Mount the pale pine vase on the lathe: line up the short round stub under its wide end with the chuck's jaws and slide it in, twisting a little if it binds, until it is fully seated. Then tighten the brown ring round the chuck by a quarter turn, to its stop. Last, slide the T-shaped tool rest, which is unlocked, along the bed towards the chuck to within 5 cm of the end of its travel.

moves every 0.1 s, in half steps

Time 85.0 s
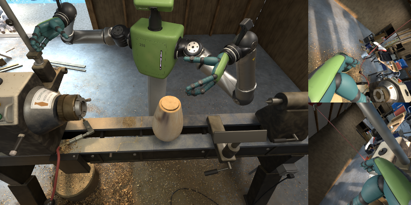C550 R401583396547518413412503453096t515488623i521606624m504606625r487607622l472604602e363632500 L528588354403522508500468595096t515512623i521394624m504394625r487393622l472396602e610648385

hold
Lt500501499i500498499
Lt500508497i500491496m500495498r500498499
Lt499515492i500484491m500490494r500492495l499495497
Lt501520487i500479485m500482487r500485490l499489492
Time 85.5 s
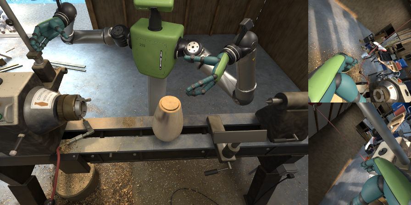C550 R401583396547518413412503453096t515488623i521606624m504606625r487607622l472604602e363632500 L528588354403522508500468595096t515520620i521388622m504389623r487390620l472394601e610648385

Lt501516487i500484488m500482486r500483488l498483485
Lt500510491i500490490l499487488
Lm500493495r500492494
Lt499501498i500498497r500494495l499496495
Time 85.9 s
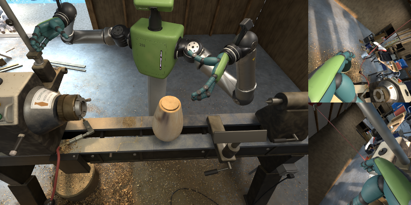C550 R401583396547518413412503453096t515488623i521606624m504606625r487607622l472604602e363632500 L528588354403522508500468595096t515536607i521371608m504371609r487373608l470378587e610648385

Lt500500499l499497496
Rt500499499i500502499 Lr500498498
Rt500492497i500509496m500505498r500503499
Rt499485492i500515491m500514492r500509495l499505497
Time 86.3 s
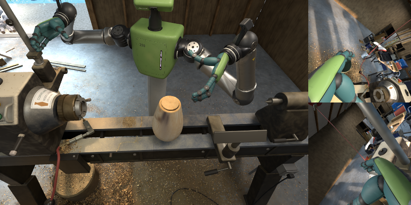C550 R401583396547518413412503453096t515486622i521607624m504608625r487607621l472604602e363632500 L528588354403522508500468595096t515536606i521371607m504369608r487369604l470377586e610648385

Rt501480487i500521485m500516489r500515490l499511492
Rt500484488i500515488m500515488r500516488l498517485
Rt500491492i500510491l499513488
Rm500507494r500508493
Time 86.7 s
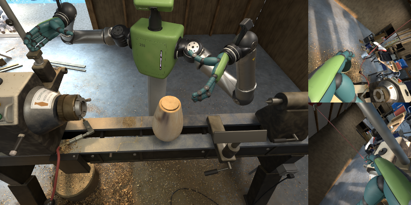C550 R401583396547518413412503453096t515467611i521627610m504625613r487624610l470618591e363632500 L528588354403522508500468595096t515536606i521370607m504369608r487369604l470377586e610648385

Rt500498497r500506495l499504495
Ri500501499m500503498l499503496
R514508496500494500500 L499512496499502496500
R535520489502486498500 L501534490500506488500
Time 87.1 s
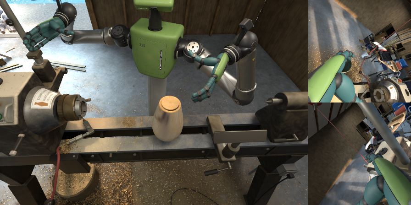C550 R402583396548518414412503452096t515464606i521630607m504630608r487631604l470623586e363632500 L528589354403523508500468595096t515536606i521370607m504369608r487369604l470377586e610648385

R558536481503478495500 L500556486501510480500
R573550477503470493500 L502574484500512474500
R580560478505468493500 L502584486500516472500
R582564480507468491500 L502590488502520469500
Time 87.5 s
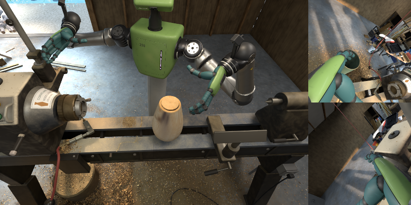C550 R415592393562517424422507438096t515463606i521630607m504631608r487631604l470623586e363638495 L529602351408537515503468595096t515536606i521370607m504369608r487369604l470377586e612652388

R580568480507468491500 L504592489500522472500
R576572483507470491500 L507592493499522476500
R573574485509472491500 L508590499499524480500e501534520
R573576485509474493500 L508592501499526482500e499536520
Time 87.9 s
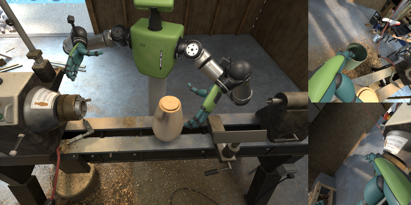C550 R435608389581516443441517421096t515463606i521630607m504631608r487631604l470623586e365647489 L530625350423555532514466593096t515536606i521370607m504369608r487369604l470377586e613658392

R573580485509476495500 L508592503500526484500e501536524
R569578488509478495500 L509586507498524486500e504534526
R567580490508480497500 L509582509497522490500
R565582488508482501500 L508580511497522494500
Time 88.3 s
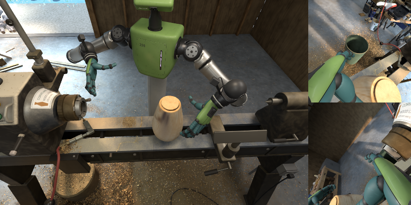C550 R449623388589515457455524414096t515463606i521630607m504631608r487631604l470623586e369658482 L533643352435562543527465590096t515536606i521370607m504369608r487369604l470377586e613666398

R565584488508484503500 L510578513495520497500
R563584487507488505500 L510572513496516499500
R563584487505490509500e530544467 L508568513494514499500
R565584486504490512500 L508566513494512501500
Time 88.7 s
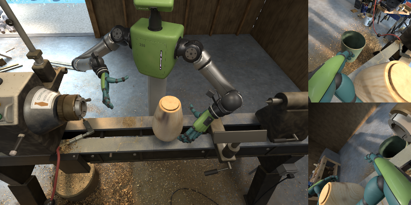C550 R465644385593520469464527411096t515463606i521630607m504631608r487631604l470623586e375669475 L535661355443565550540468586096t515536606i521370607m504369608r487369604l470377586e613674406

R565584486502490516500 L508562513494508503500
R565584486503492518500 L508558513493506505500
R563582487501496520500 L508554513493502505500
R567582486499496520500 L508552513491500505500
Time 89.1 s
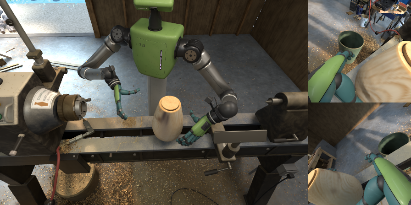C550 R477660383592530475467524409096t515463606i521630607m504631608r487631604l470623586e385680467 L537673358443565550545473585096t515536606i521370607m504369608r487369604l470377586e613682417

R566578484497498523500 L508548513491498505500
R568580482496500527500e561542461 L506550513491496505500
R572576481494502527500e565540460 L502546514491494505500
R574574481494504527500 L496544515490490503500
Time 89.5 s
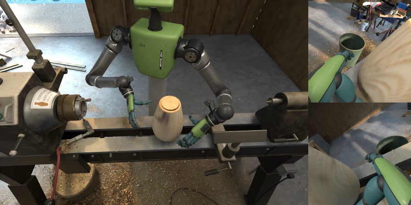C550 R494680379584547474464514408096t515463606i521630607m504631608r487631604l470623586e398689460 L538684361439566544544482588096t515536606i521370607m504369608r487369604l470377586e611689428

R570564482494504525500 L488540516490490503500
R558546483494502517500 L480532515492494503500
R539528488497502508500 L481520511
R515512494 L491508505
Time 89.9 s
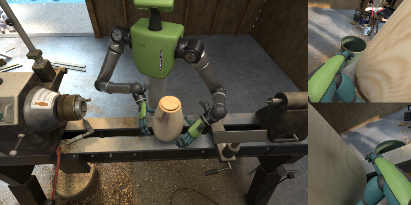C550 R506691375577557471461505408096t515463606i521630607m504631608r487631604l470623586e411695454 L534691363435567537540488591096t515536606i521370607m504369608r487369604l470377586e607694437

hold
hold
R502500500 L498500500
R508500497 L492500501500500502500
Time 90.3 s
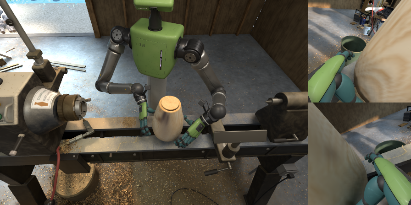C550 R507691375576557470460505408096t515463606i521630607m504631608r487631604l470623586e412696454 L534691364435567537540488591096t515536606i521370607m504369608r487369604l470377586e607694437

R513500494 L486500502
R517500491 L482500505
R517500491e512496484 L484500504500498500500
R509500495e504496487 L490500501
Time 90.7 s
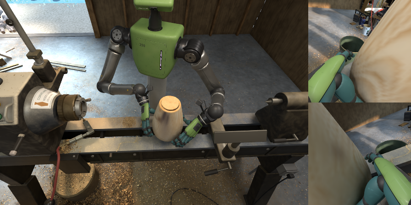C550 R510691374577557471461506408096t514463606i521630607m504631608r487631604l470623586e414696452 L531691365435566537539488591096t515536606i521370607m504369608r487369604l470377586e606695437

R503500495e503498493
Rt503500500e504500497
hold
Rt504500500 L500502500
R507502493t504500500 L496502503
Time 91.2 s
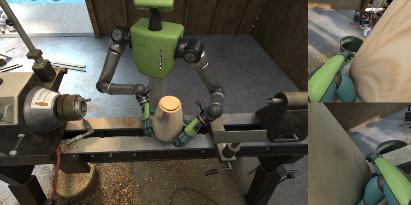C550 R510691374577557471461505408096t513464606i521630607m504631608r487631604l470623586e414695451 L530691365435566537539488591096t515536606i521370607m504369608r487369604l470377586e606695437

R513502490t504500500 L490500503
R515502490500502502500t505500500 L488500504
R514502488 L486500504
R518504485t508501501 L484502504
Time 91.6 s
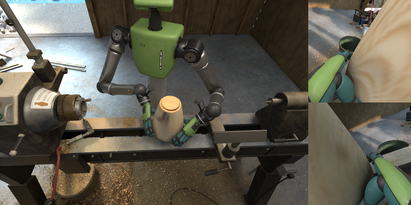C550 R512691374577557472462505407096t511463605i521630607m504631608r487631604l470623586e415695450 L529691366435566537539488591096t512536606i521370607m504369608r487369604l470377586e606695437

R518504483 L484504502t506500501
R517504481t511501501 L482504503t508500501
R517504479t513501501 L480504503t510500501
R517506479t515501502 L480506503t512501500
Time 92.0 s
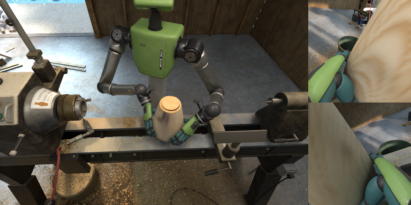C550 R513691374578557473464505407096t508463605i521630607m504631608r487631604l470623585e416695450 L528691367435566538541488591096t507536606i521370607m504369608r487369604l470377586e606695436

R519506479t517501502 L478506501t514501500
R519506477t519502502 L478506501t516501500
Rt520502501 L478508501t517501500
R519508477t521502502i501498502 L476508503t519500501
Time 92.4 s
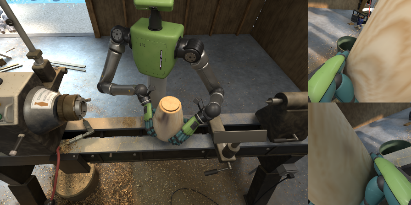C550 R514690374578557474465505407096t509463605i520631606m504631608r487631604l469624585e416695450 L527690367435566539542488590096t508536605i521370607m504369608r487369604l470377586e605696436

Rt522502502 Lt519500501
Rt522503502i501497502 Lt520500500
Ri501496503 Lt520500500i501501501
Ri501495503
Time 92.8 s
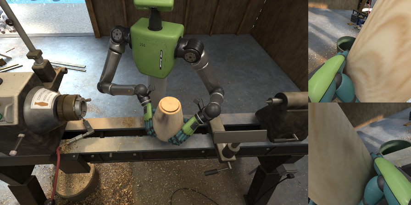C550 R514690374578556474465505406096t514462605i520632605m504631608r487631604l469624585e416695450 L527690367435565539542489590096t512537605i521369606m504369608r487369604l469377585e605696436

Rt519504502 Lt519499500i501502502
Rt519504502i502495504 Lt519499500
R521506481t519505502i502494504 L477508507
R522506487t519505502 L478508513t519498500i501503502
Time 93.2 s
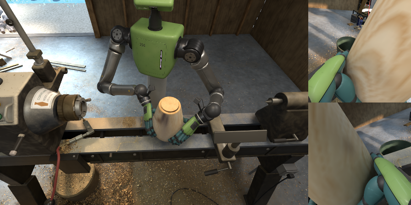C550 R514691374578556474465505406096t514462605i521632605m504631608r487631604l469624585e416695450 L527690367434565539542489590096t514537605i521369606m504369608r487369604l469376585e605696437

R523506491i502493505 L478508515
R523506495t519506503 L478508517t516497501i501505504
Ri501491506 L478508517i500506505
Rt516507503i501490507 Lt513496502i500507506
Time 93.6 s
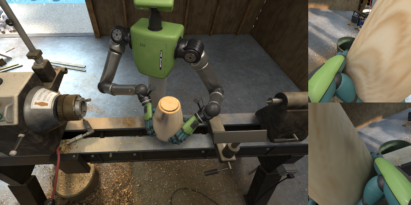C550 R514691374578556472464505407096t517462605i522633604m504631608r487631604l469624585e416696451 L527691368434565538541489591096t518538605i522366604m504369608r487369604l469376585e605696439

R525502490t514507503 L476506514i500509506
Ri500489508 Lt512496502i500510507
Rt513507504i500488509 Lt512496503i500510507
Rt512507504i501487509 Lt511495503i500511508
Rt512507504i501486509 Lt511495503i501512508
Rt512507504i501486509 Lt510495503
Rt511507504i501485510 Li501513509
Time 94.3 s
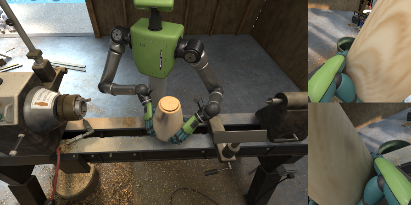C550 R514691374578556471463504407096t516462605i521633605m504631608r487631604l469624585e417697451 L527690368433564537540489591096t517538605i521367604m504369608r487369604l469376585e605696439

R525502492 L476506516t510495503i501514509
R523498495t511508504i501484510 L478500517
R523484495i501483511 L478488515t510495503i501515510
R523464493 L476470516i501516510
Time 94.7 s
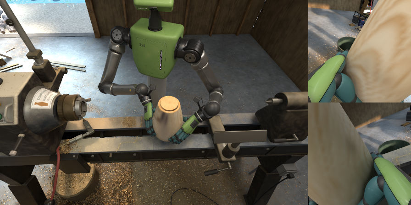C550 R514690374577556471462505408096t513463605i520632605m504631608r487631604l469624585e417697451 L527689368433564537539489591096t515537605i519367604m504369608r487369604l469376585e605696439

R521440493t512507505i502483511 L476448516i503517511
R518424495498502502500i504483510 L474432514497502494500i505517511
R514422496490506499500 L469426513489508492500t509494503i505518511m502504501
R505428495481510497500t509508505i506484510 L467426509478514487500t506494503i506519511
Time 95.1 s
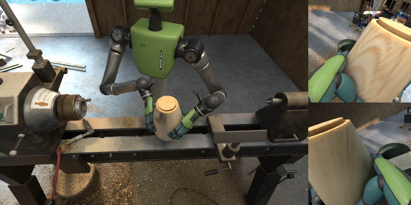C550 R514677374577554467459503409096t518462605i517629608m504631608r487631604l469624585e421695446 L524677369434567535540490591096t520538605i518369606m503368607r487369604l469376585e607693430

R499438492477512493500t506508505i506485508 L466434505474516486500i506517510m501503501
R497446490475514494500i505488506 L464440501474516488500t503495503
R492448489473514494500t503507504i505491504 L460444502474516490500i504513507m500499500
R488454488473514494500i503494503 L460450502472516490500t501496502i503509505
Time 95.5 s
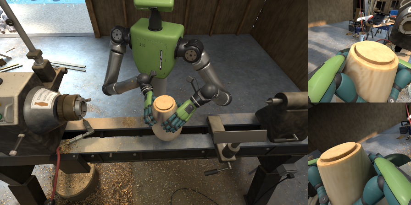C550 R513665372576542450450489414096t522463605i523621612m504631608r487631604l469624585e425697447 L518663368443578528549504587096t521536606i522379612m504370608r487369604l469376585e608685414

R486458486473516494500t500507504i502497501 L458456502473516492500t500497502i502505503
R482458485473518494500t499507504i501499500 L456458502473518492500t499498501i502501501
R477462481473518494500t498507504i500501499 L456460500471518494500t498500499i502498499
R471466482473518496500t497508505i500503499 L457464498471518494500t497500499i502496498
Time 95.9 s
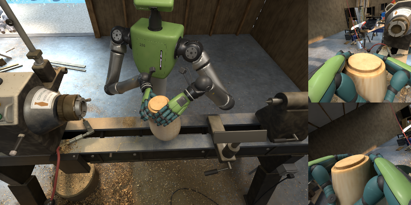C550 R508655370571528435440476424096t520463605i524621612m504631608r487631604l469624585e427700450 L510654367450585518559518579096t520533608i523378612m504370608r487369604l469376585e604679401

R465470485473520498500t496507504i498506497 L457466496471520496500t496501498i501497498
R461472485473520498500t496504502i498507496 L457468494471520498500t497503498i500496498
R458472488474520500500t497499499i497506496 L454472493474518500500t498503498i499496498
R452472491474520502500t499494497 L450474491476518501500t499503498i498496497
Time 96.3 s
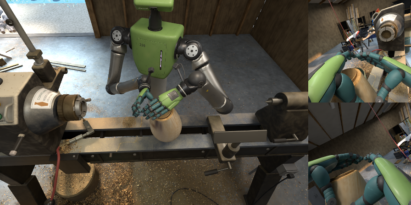C550 R500648366561513422430463439096t515470610i522628608m504631608r487631604l469624585e428702454 L501648366454588507570531565096t516536606i524373610m504370608r487369604l469376585e597675391

R450476491476520501500t500494497 L448474489476520503500i498497497
R446478490476520503500 L446476488477520505500i498498498
R444482490479520505500 L444480490479522507500t500500501
R444486492481522507500t500499499 L442484490481522509500
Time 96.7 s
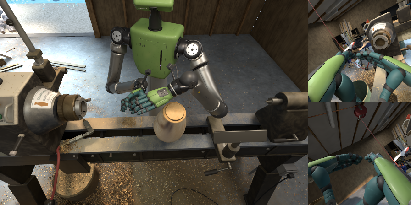C550 R488643364548501412424452457096t515464607i521629607m504631608r487631604l469624585e426703458 L489643364451587500577543547096t515537605i521370607m504370608r487369604l469376585e587675384

R444488492481524509500 L442486490481522511500
R442490492482524513500 L442490490484522513500
R440494493486524514500 L442494492486524514500
R443496494488524514500 L442498492488524514500
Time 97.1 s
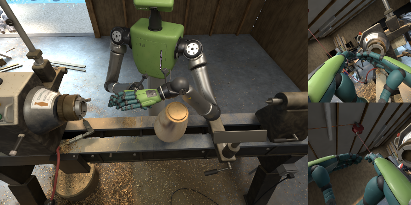C550 R475641362532493406423440478096t515464606i521629607m504631608r487631604l469624585e423704461 L476640362444583499579554527096t515537606i521370607m504370608r487369604l469376585e577677381

R447498498490524514500 L445500494490524516500
R449502499492526515500 L449504495492524517500
R451504499494526517500 L451506497495524519500
R453506497495524519500 L451512495497524519500
